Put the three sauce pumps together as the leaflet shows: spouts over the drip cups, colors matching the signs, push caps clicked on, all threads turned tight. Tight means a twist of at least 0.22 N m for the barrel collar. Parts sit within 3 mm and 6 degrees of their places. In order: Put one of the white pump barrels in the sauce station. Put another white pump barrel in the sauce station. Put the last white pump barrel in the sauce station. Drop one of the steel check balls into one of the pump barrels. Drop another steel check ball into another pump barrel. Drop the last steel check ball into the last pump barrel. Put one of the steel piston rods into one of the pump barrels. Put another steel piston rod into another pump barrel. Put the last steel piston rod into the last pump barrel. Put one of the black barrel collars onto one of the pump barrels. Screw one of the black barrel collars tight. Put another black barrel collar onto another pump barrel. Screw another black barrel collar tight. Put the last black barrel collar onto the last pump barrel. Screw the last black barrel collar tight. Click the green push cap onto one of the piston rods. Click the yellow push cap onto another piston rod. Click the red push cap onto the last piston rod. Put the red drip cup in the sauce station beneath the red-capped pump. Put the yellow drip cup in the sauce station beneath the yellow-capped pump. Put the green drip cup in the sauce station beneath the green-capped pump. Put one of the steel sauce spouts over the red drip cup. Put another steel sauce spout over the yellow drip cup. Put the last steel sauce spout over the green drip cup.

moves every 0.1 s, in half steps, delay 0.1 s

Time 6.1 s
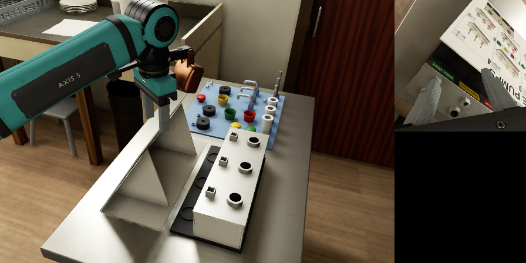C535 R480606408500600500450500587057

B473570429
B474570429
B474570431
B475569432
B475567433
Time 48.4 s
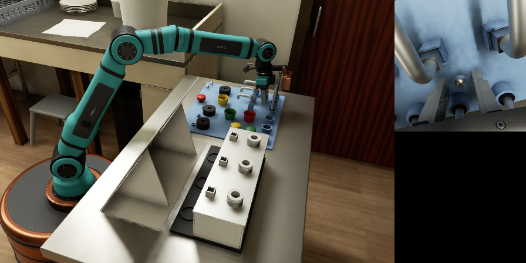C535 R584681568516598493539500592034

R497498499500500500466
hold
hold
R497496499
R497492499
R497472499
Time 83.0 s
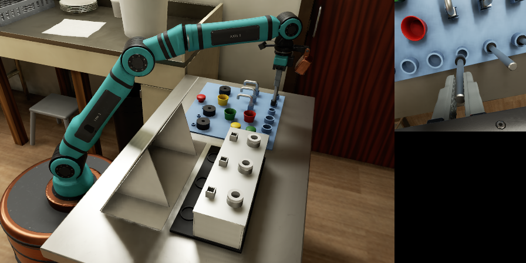C535 R585644541500600500534500594011

R454432389
R451444375
R447452370
R446456368
R448462368
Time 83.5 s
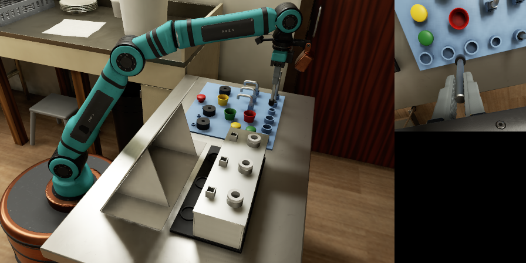C535 R575633516500600500534500594011

R448462368
R448464368
R446464368
R446464367
R446466366
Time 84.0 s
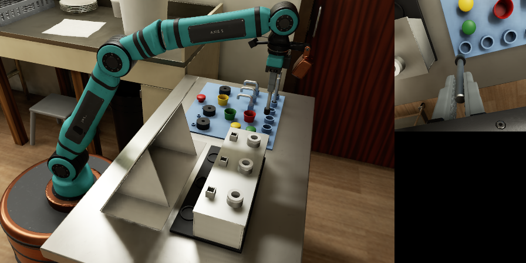C535 R565625488500600500534500594011

R446468366
R446468366
R446470367499498498500
R446474366
R446480366
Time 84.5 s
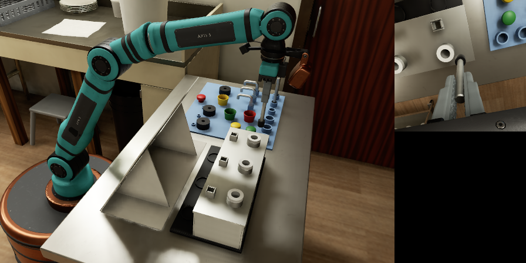C535 R554620459501600500533499594011

R445484367
R445486367
R445486367
R445488367
R445492367
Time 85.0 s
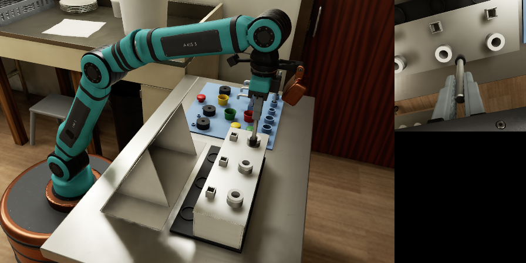C535 R543617431501600500533499594011

R445494367
R445498367
R448508370499500503500
R456520391
R467532416
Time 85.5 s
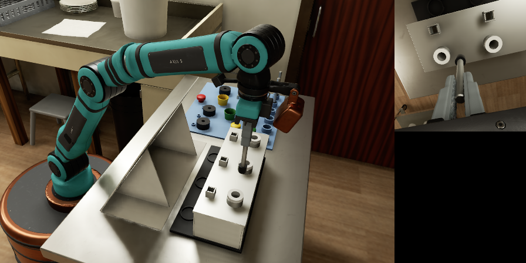C535 R532618402501600500533499594011

R479532452499500503500
R489526481
R497516497
hold
hold
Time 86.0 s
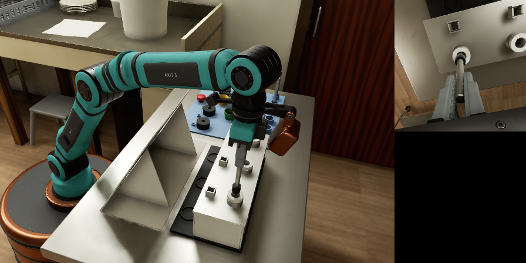C535 R529624396500600500533500594011

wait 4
R500496506
hold
R500496506
hold
hold
